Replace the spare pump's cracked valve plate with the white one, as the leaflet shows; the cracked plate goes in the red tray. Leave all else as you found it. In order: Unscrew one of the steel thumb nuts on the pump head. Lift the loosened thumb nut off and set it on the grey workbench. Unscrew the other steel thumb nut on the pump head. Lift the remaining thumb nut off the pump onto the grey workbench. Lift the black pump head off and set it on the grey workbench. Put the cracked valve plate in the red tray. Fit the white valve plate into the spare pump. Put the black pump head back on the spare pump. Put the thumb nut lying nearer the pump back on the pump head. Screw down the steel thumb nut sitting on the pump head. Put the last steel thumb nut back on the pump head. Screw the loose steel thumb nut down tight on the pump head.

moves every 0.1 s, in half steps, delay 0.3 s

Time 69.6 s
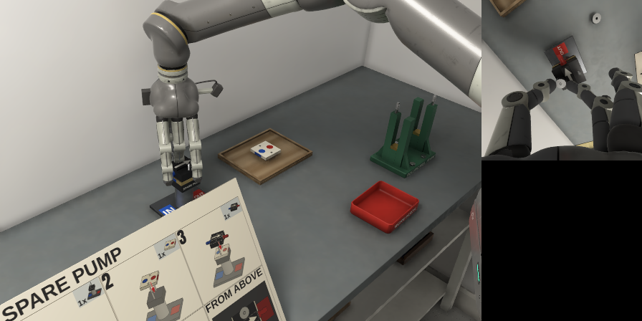C535 R467664491500600500502500400020t500476675i530594677m500520678r470594676e552561453

R500500500500598500500t500500501i500520488r500520488
R499500501500598500500i500514490r500516489
R500498503500600500500i500511492r500511491
R500500500500600500500i500507494r500507494e494496492
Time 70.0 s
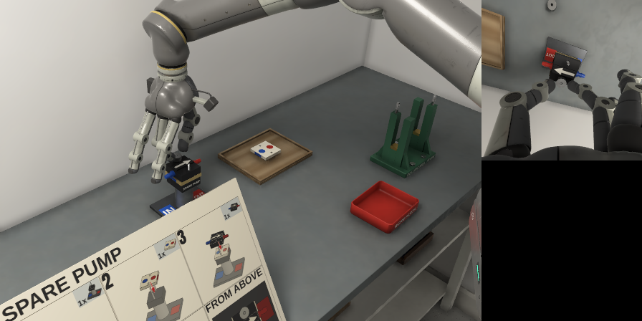C535 R467664491500600500432500427023t500476675i530613666m500521678r470613666e549559450

R500500500500600500500
R500500500500602500500r500502498
R500500500500604500500i500501499
R501500501500604500500
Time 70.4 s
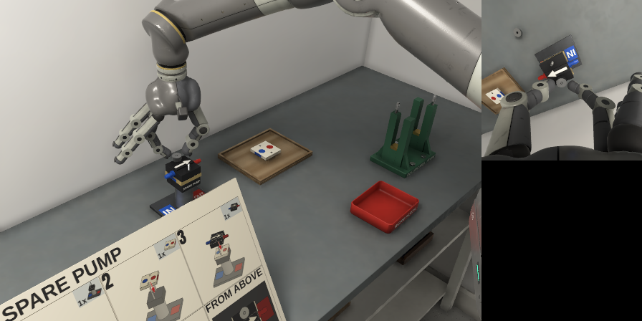C535 R467664491500600500400500495023t500476676i530624658m500521678r470623658e547558447

R501500501500604500500
R501500501500604500500
R500500500500604500500
R501500499501602501500
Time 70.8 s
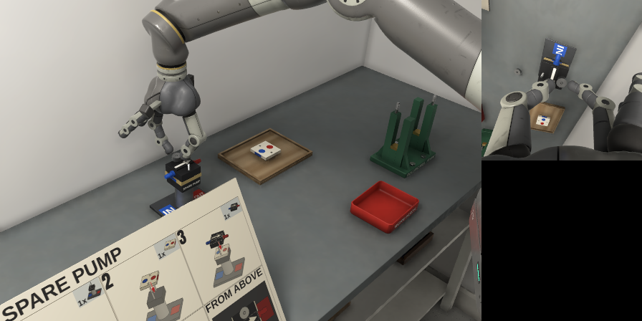C535 R467664492500600500428501569023t500476676i530624657m500521678r470624657e544558443

R503500500501602501500
R500498500500604500500
R500498500500604500500e491502486
R500500500500604500500
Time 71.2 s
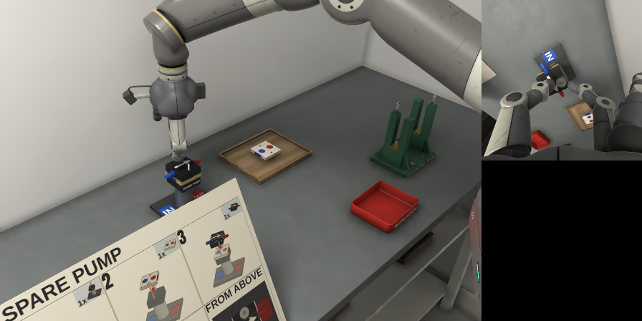C535 R467664492500600500499500600023t500476676i530624657m500521678r470624657e542556439

R503500500500604500500
R501500499500604500500
R500500497500602500500
R500500500500602500500
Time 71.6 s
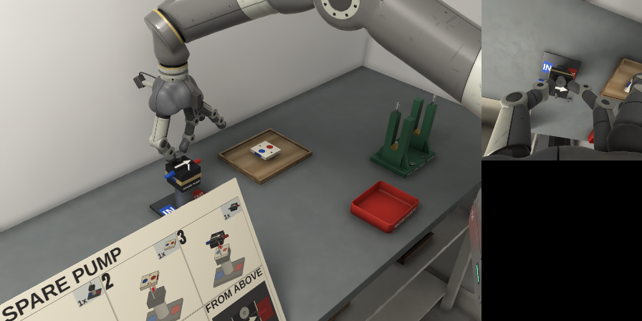C535 R468664492500600500572500569023t500476676i530624657m500521678r470624657e539557435

R500500500500604500500
R500500497500604500500
R500502497500604500500
R500504500501604499500
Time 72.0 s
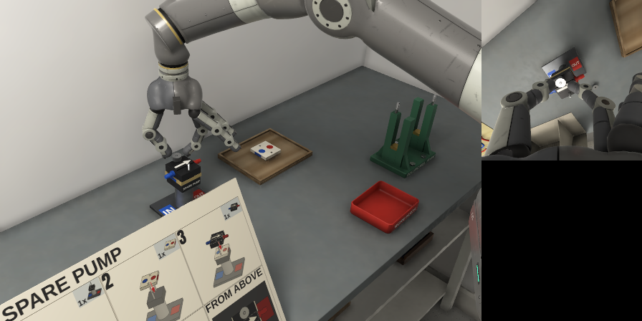C535 R467664492500600499600500496023t500476676i530624657m500521678r470624657e536558430

R500506500501598499500
R499504499500572500500
R500504500500546500500
R501502501500534500500
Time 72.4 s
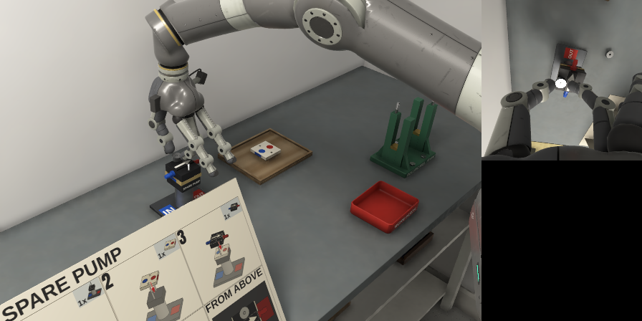C535 R467664491500600500567500426023t500476676i530624657m500521678r470624657e532561425

R501504501500532500500e486514479
R501504499500532500500e472532460
R500504497500532500500e463552449
R499502499500524500500e472548457
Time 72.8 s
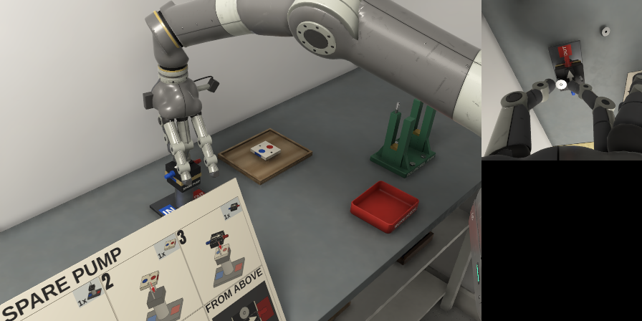C535 R468665492500600500541500409023t500476676i530624657m500521678r470624657e529563422

R497500500500510500500
hold
hold
hold
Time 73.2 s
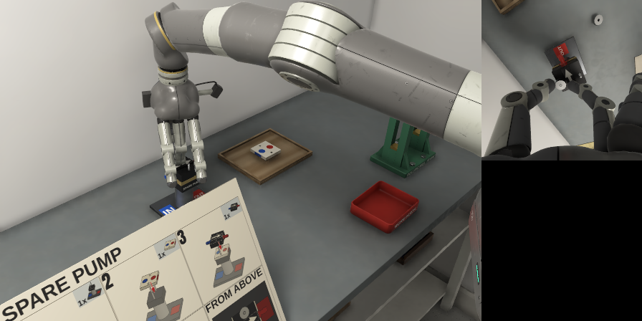C535 R467665491500600500524500403023t500476676i530624657m500521678r470624657e524572414

Rt500506500m500495500
hold
Rt500501500m500495500
Rt500502499m500498499
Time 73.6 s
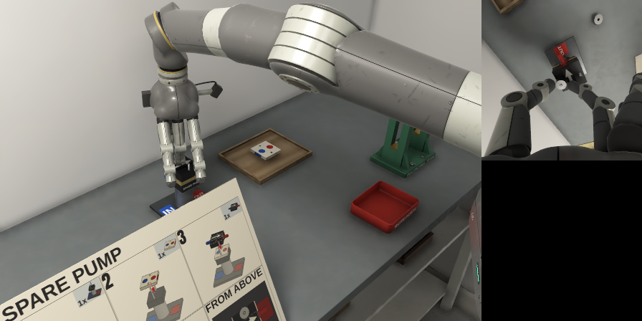C535 R467665491500600500524500403021t500476676i530624657m500521678r470624657e524572414

Rt500505497i500497503m500493497r500497503
Rt500509497i500493506m500490496r500493506
R500500500500476500500i500493506r500493506
R501500499500434500500i500492506r500492506
R501500499500406500500i500492506r500492506
R501500499500396500500i500492506r500492506
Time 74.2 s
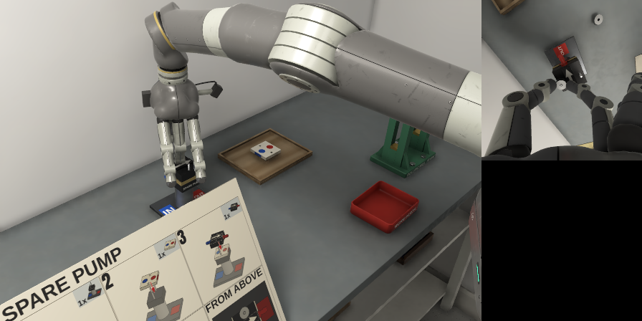C535 R467666491500600500527500404017t500478676i530620661m500518678r470620661e524571415

R501502499500394500500i500492505r500492505
R501500501500394500500i500492505r500492505
R501500501500392500500i500492505r500492505
R501500499500390500500i500492505r500492505
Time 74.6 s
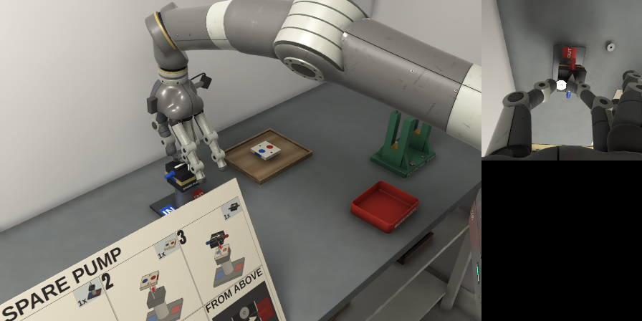C535 R467665491500600500584500445016t500478676i530611668m500518678r470611667e527566418

R501502499500392500500i500494503r500492504
R501502501500392500500
R501500501500390500500
R500500500499390499500i500497501r500497501
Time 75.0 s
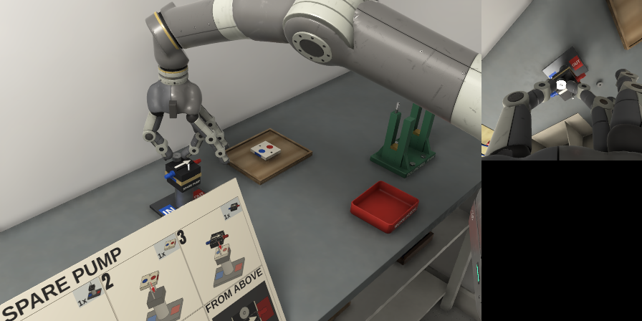C535 R467665492500600500597500525016t500478676i530602674m500518678r470602673e530562423

R500502500499392499500
R500502500500392500500i500496502r500498501
R500500500500392500500
R501500501500394500500
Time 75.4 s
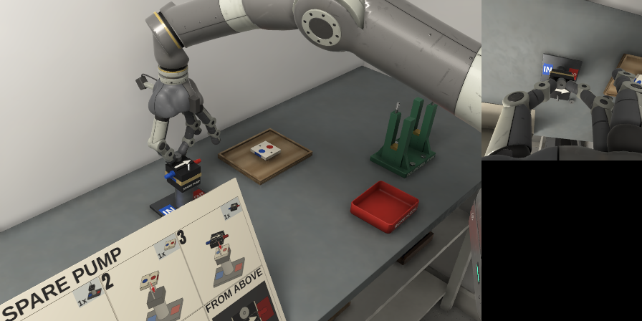C535 R467665492500600500545500589016t500479676i530598675m500518678r470596676e534560429

R500502500500396500500
R500500500500396500500
R500502500500396500500
R500502500500396500500
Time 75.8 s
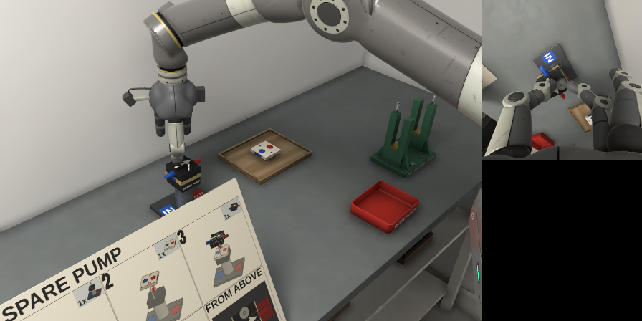C535 R467665492500600500465500594016t500479676i530595677m500518678r470595676e537558433

R500500500500396500500
R500502500500396500500
R500502500500396500500
R500502500500396500500
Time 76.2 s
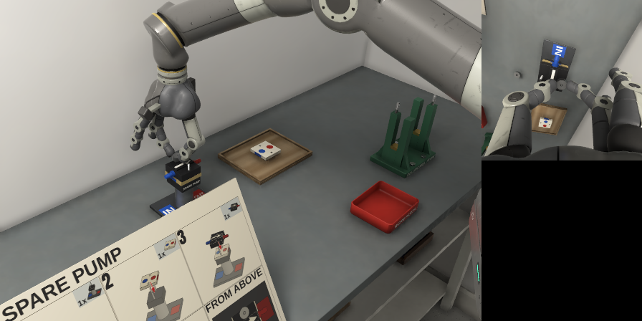C535 R467665491500600500408500539016t500479676i530595677m500519678r470595676e540558438

R500502500500396500500
R501502499500396500500
R501502499500396500500
R501502499501396499500
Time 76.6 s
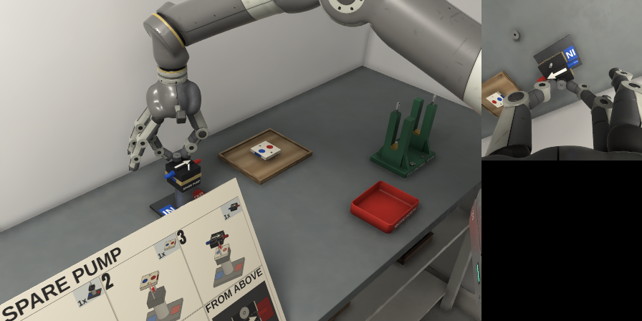C535 R467665491500600500408500461016t500479676i530595677m500518678r470595676e543558442

R501502499501396499500
R501502499500398500500
R501502499500400500500
R501502499500416500500
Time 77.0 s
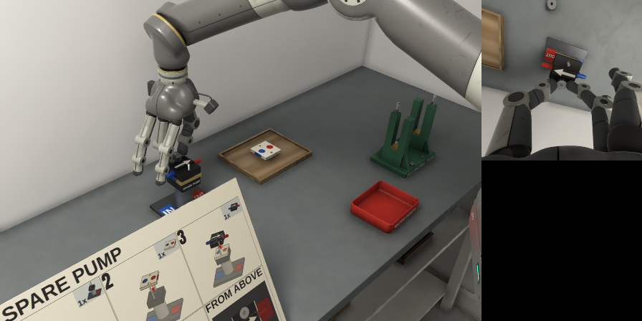C535 R467665491500600501465501406016t500479676i530595677m500518678r470595676e546558446

R500502497499446499500
R500502497499470499500
R501502499500478500500
R501502499500480500500
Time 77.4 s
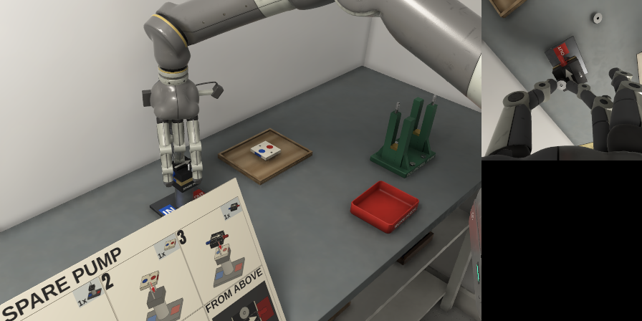C535 R467665491500600501532501405016t500479676i530595677m500518678r470595676e548559449

R501502499500480500500
R500502497500480500500
R500502497499478499500
R500504497499478499500e509510514
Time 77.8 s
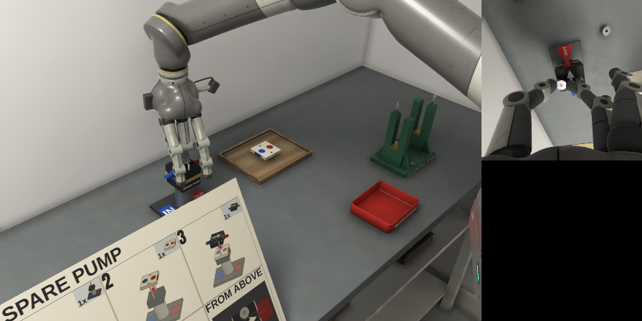C535 R467665491500600501549501413016t500479676i530595677m500518678r470595676e549559449

R501504496499480499500e525522537
R501502499500486500500e527522539
R501502499499494501500
hold
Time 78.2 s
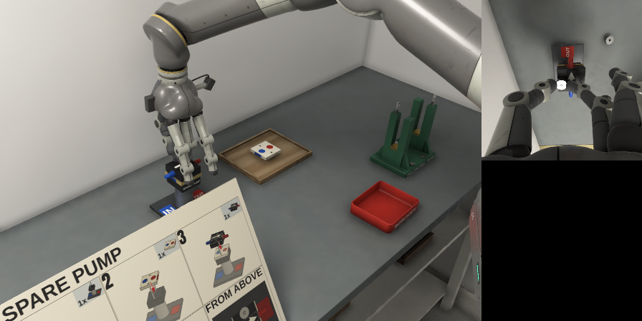C535 R467665491500600501563500423016t500479676i530595677m500518678r470595676e552561453

hold
R501500499t500505498m500494498
R500498497500508500500t500501499m500498499
R500496497500544500500t500499500m500501500
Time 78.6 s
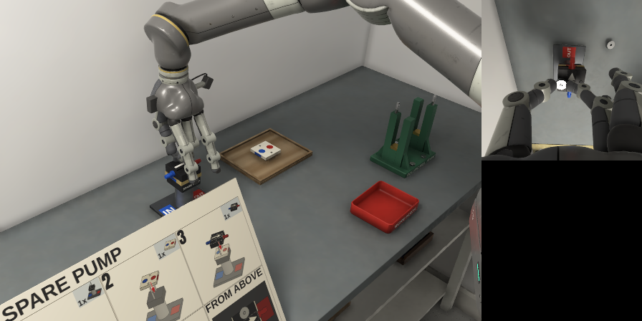C535 R467665491500600500567500426016t500478676i530595677m500518678r470595676e554562456

R499494499500582500500t500498500m500502500
R499494499500598500500t500498500m500503500
R500494500500600500500i500502499r500502499
R500494503500600500500i500516491m500502500r500515492
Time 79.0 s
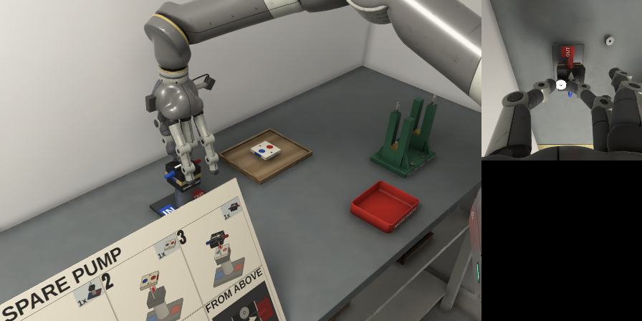C535 R467665491500600500548500412018t500477676i530595677m500518678r470595676e553561454

R499496501500600500500i500517491r500520489e494498492
R500500500500598500500i500516490r500520488
R500500500499598501500i500515489r500515489
R500500500500598500500i500512490m500501501r500510492
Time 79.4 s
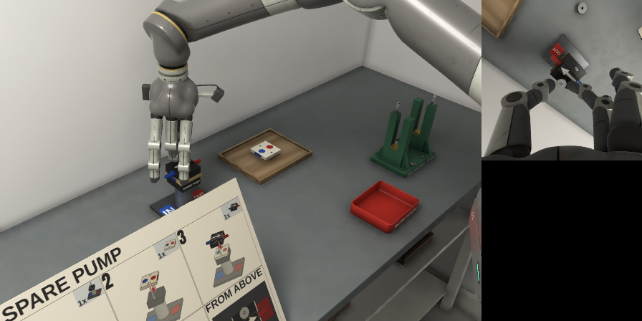C535 R467664491500600501474501404023t500475676i530603673m500521678r470603672e551560452

R500500500500600500500i500510492r500507494
R499500501500600500500m500501500
R499498501500598500500
R500498500500598500500i500501499
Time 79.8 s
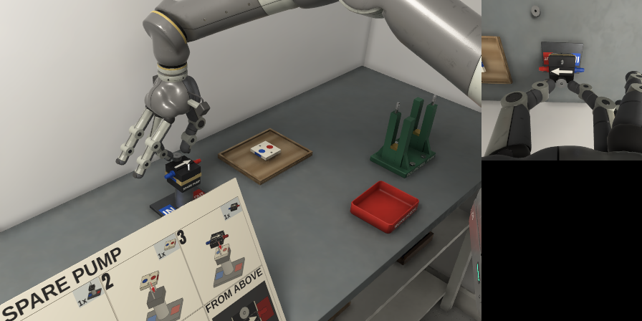C535 R467664491500600500414500449024t500475676i530620660m500522678r470622660e549559449

R500500500499600501500
R501500501499602501500
R501500501500604500500
R501500501500604500500r500501499
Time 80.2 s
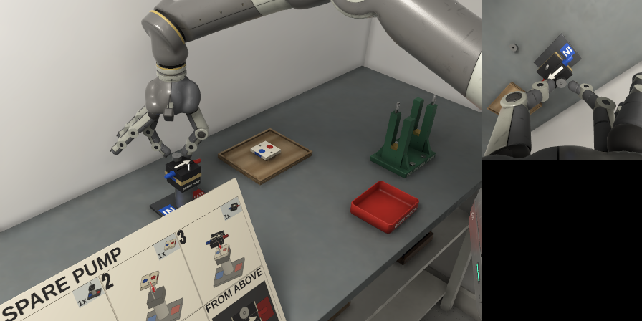C535 R467664491500600500403500523024t500475676i530624657m500523678r470624658e546558445

R500500500500604500500e492498488
R501500501500604500500
R501500501500604500500
R501500499500602500500
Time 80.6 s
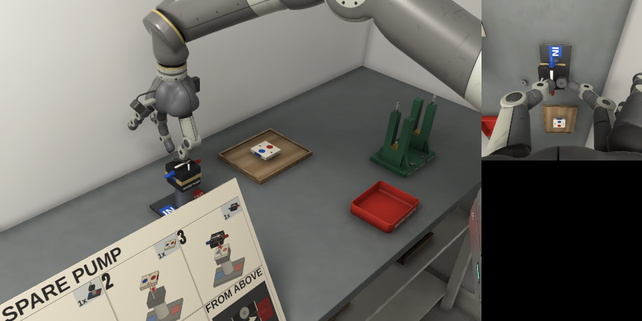C535 R467664492500600500449500586024t500475676i530625657m500523678r470624658e543557442

R500500497500602500500
R500498500500604500500
R501498501500604500500
R501500499500604500500
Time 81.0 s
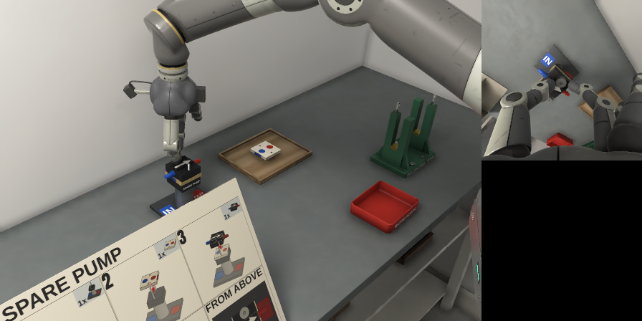C535 R467664492500600500527500596024t500475676i530625657m500523678r470623658e541557437

R500500497500604500500
R501500499500604500500
R501500499500602500500e488502481
R501502499501602499500
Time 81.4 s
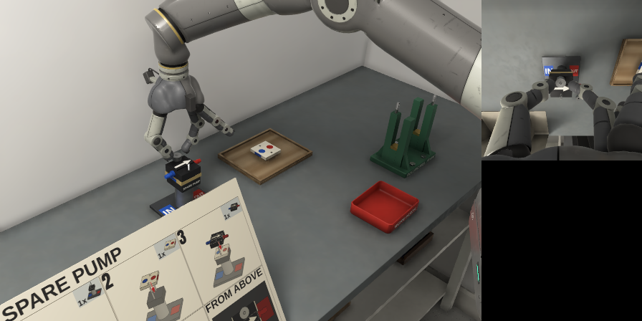C535 R468664492500600499589500547024t500475676i530625657m500523678r470623658e537557432

R500502500501604499500
R499504499500604500500
R499504499500600500500
R500504500500576500500
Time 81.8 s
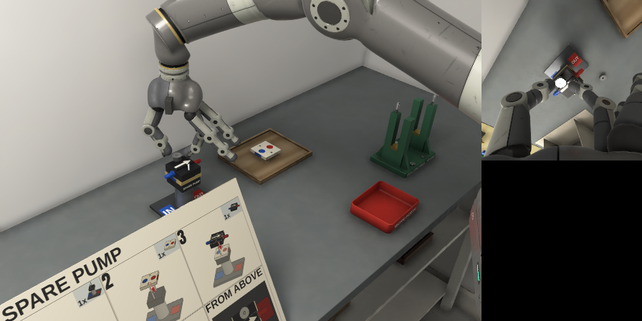C535 R468664491500600500595500469024t500475676i530625657m500523678r470623658e534559428

R500504500500548500500
R500504500500534500500
R500504500500532500500e485516481
R503504500500532500500e470534459
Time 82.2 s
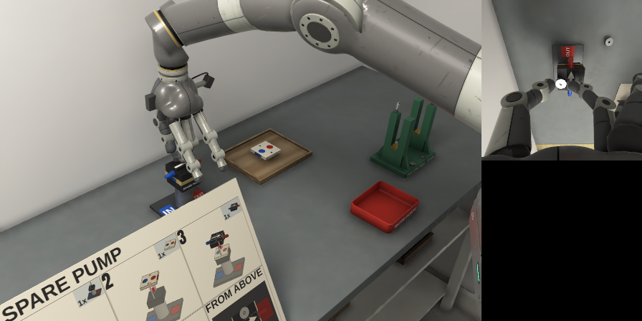C535 R467665491500600500556500417024t500475676i530625657m500523678r470623658e531561424

R501504499500534500500e461552448
R497500497500526500500e469550457
hold
R500500503500502500500
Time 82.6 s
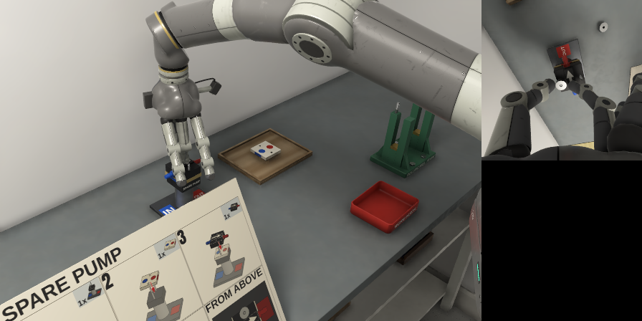C535 R468666491500600500532500405024t500475676i530625657m500523678r470623658e525568416

hold
hold
Rt500506500m500495500
hold
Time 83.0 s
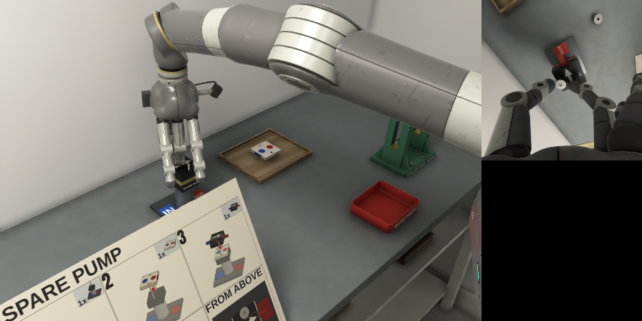C535 R467665491500600500524500403024t500475676i530625657m500523678r470623658e524572414

Rt500506500
Rt500500499m500495500
Rt500504499i500499501m500496499r500501499
Rt500507497i500495505m500492497r500498502
